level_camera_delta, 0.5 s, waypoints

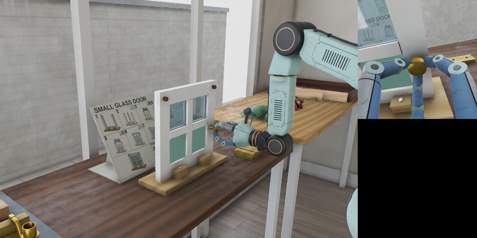R 153 380 1170, -77 0 64, 48 66 57, 24, tips 0 -20 146, 17 10 146, -16 10 146. Base. Camera 525, 0 28 96, 100 -1 0

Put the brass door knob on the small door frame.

R498500501439500550486t500519490i473486483m525485483
